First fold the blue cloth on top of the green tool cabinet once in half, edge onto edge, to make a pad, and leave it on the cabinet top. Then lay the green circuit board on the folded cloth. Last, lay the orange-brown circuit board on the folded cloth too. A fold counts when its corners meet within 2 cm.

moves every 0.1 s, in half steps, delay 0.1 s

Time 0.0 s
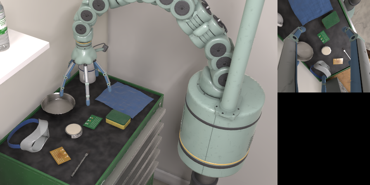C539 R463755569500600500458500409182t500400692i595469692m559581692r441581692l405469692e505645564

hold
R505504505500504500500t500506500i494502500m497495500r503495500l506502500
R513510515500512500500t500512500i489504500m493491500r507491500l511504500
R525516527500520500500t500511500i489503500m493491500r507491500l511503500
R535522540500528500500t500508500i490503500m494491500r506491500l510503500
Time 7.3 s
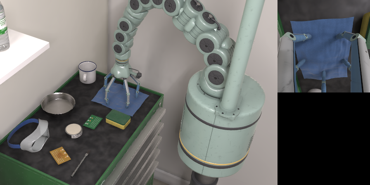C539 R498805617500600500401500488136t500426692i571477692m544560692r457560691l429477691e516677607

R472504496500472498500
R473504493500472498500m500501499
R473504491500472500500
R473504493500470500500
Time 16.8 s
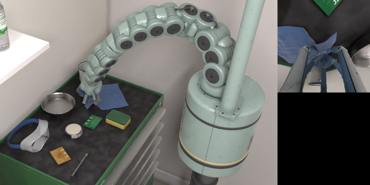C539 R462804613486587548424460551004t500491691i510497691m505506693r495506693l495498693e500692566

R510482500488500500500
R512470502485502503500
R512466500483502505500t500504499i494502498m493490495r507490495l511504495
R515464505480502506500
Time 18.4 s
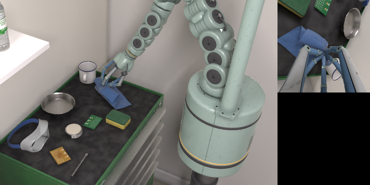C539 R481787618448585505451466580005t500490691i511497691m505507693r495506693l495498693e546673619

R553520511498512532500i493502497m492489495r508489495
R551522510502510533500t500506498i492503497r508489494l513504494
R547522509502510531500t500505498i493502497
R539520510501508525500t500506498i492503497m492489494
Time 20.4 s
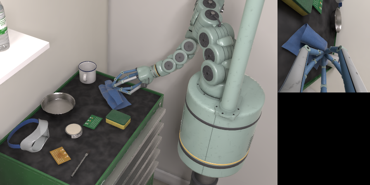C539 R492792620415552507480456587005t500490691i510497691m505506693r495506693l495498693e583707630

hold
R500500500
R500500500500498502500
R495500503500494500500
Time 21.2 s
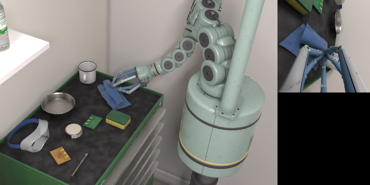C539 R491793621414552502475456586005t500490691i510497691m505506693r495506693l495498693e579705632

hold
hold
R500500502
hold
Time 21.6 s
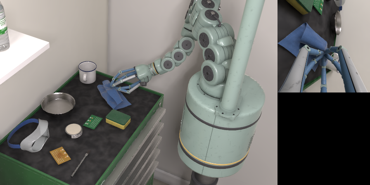C539 R490793621414552501474456586005t500490691i510497691m505506693r495506693l495498693e577705633

hold
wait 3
Rt500500499i498501498m496495496r504495496l506502496
Rt500489500i509497500m505507498r495507498l490497498
Rt500479501i518494501m513518499r487518499l477492499
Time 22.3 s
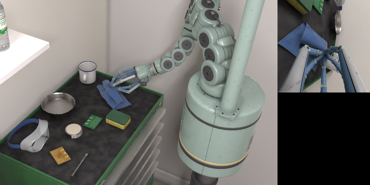C539 R490793621414552501474455586005t500490691i511497691m505507693r495506693l495498693e577705633

Rt500480501i520494501m515520500r486519500l474492500
hold
hold
hold
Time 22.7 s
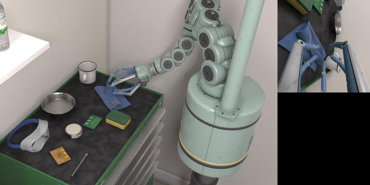C539 R490793621414552501474455586051t500468692i530490692m519526692r482525692l470490692e577705633

hold
hold
hold
R504488501
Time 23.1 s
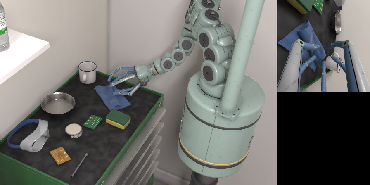C539 R490793621414552501474455586054t500467692i532490692m520527691r481527692l468490692e577705633

R507472504t500499500
R506460501497502495500t500494500i506498500m503505500r496505500l494498500
R502456492493504486500t500488500i511496500m507509500r493510500l489496500e522442482
R493464484490508478500t500485500i515495500m509513500r491513500l485495500e514444470
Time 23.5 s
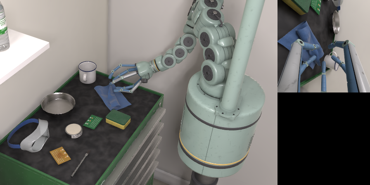C539 R491788621415553501474457586057t500465692i533489692m520528692r480528692l467489692e580700632

R485478474487510473500t500484500i516495500m510514500r490514500l484495500e479446471
R479486461483510472500t500489500
R477488461484510470500
R483492464486512469500
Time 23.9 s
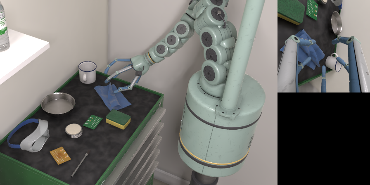C539 R490783617424565501474467591093t500447692i550484692m531543692r469543692l450484692e576687627

R482490470488514469500
R480492469490516469500
R477490471490518469500
R480492467490518469500
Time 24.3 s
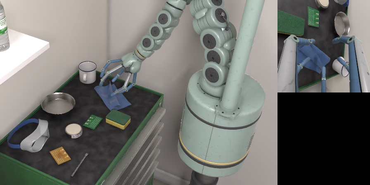C539 R486782608443582500477484596099t500444692i553483692m533545692r467545692l447483692e552669617

R478490467491518472500
R480492467494518470500
R478492469494518470500
R478492467494518470500
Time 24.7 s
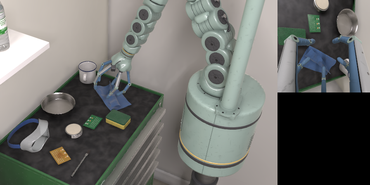C539 R483781601463593500488495599099t500444692i553483692m533545692r467545692l447483692e531658602

R478492469496518471500
R478494465496518469500
R476492467498518469500
R480494469497516475500
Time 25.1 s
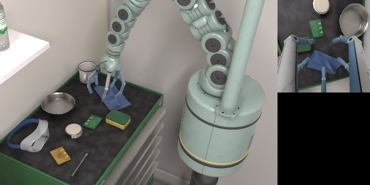C539 R480779595481598500500500600100t500444692i553483692m533545692r467545692l447483692e515655585

R486498477498512479500
R492498488498508487500
hold
hold
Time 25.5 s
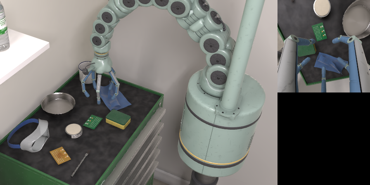C539 R477778589500600500511500599100t500444692i553483692m533545692r467545692l447483692e505657576

R504502501500500500500
hold
hold
R502502509502502498500
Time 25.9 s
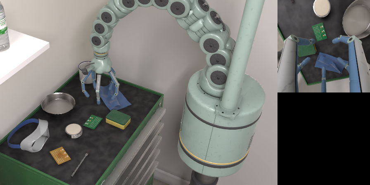C539 R478778589500600500511500599100t500444692i553483692m533545692r467545692l447483692e505657577

R502504523503504495500
R503508544507508487500
R506512562511512484500
R506514573514514482500
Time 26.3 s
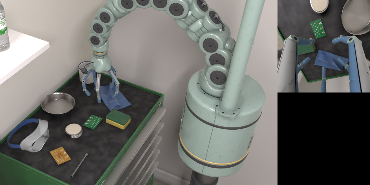C539 R479779592503600502513498599100t500444692i553483692m533545692r467545692l447483692e504659578

R505514576514516482500
R509518579514516480500
R508516581516516481500
R509518577518516481500
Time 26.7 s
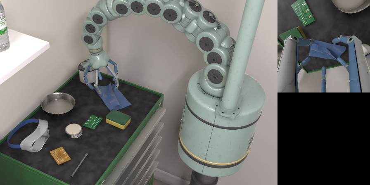C539 R481782611520597511524485596100t500444692i553483692m533545692r467545692l447483692e499669586

R507518577518514481500
R505518575518514483500
R507522567517512485500
R507528544512508490500
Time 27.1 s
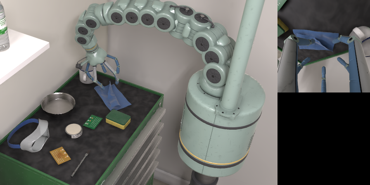C539 R483786628535592519532469590100t500444692i553483692m533545692r467545692l447483692e495684595

R503534517
R497524504
hold
R500502500
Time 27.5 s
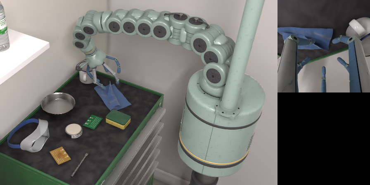C539 R485791634540589522534463587100t500444692i553483692m533545692r467545692l447483692e494695598

hold
hold
R503510496
R507522495
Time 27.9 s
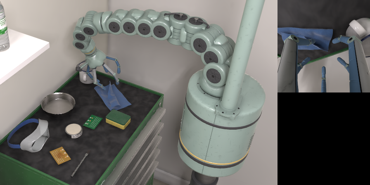C539 R485792634539589523533463587100t500444692i553483692m533545692r467545692l447483692e494695598

R515524497
R524518501
R527508506
R531500508
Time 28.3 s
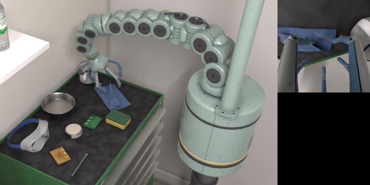C539 R487795634540589523533463587100t500444692i553483692m533545692r467545692l447483692e495695598

R529492510
R531492506
R533496500
R533500498
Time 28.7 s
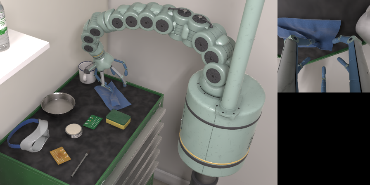C539 R494795635539589523533463587100t500444692i553483692m533545692r467545692l447483692e497690599

R529500496
R533504490
R527504487
R527504485
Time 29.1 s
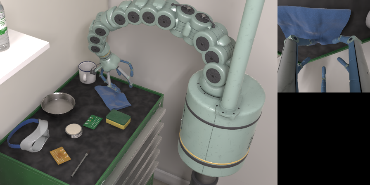C539 R501796634539589523534463587100t500444692i553483692m533545692r467545692l447483692e499686598

R524504482
R526504481
R530502482
R531498486
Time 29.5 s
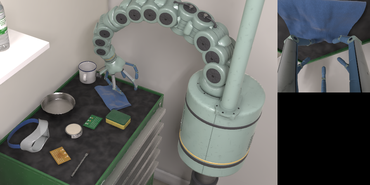C539 R507797630539589523533463587100t500444692i553483692m533545692r467545692l447483692e501683596

R535488491
R534476495
R527470495
R515466497
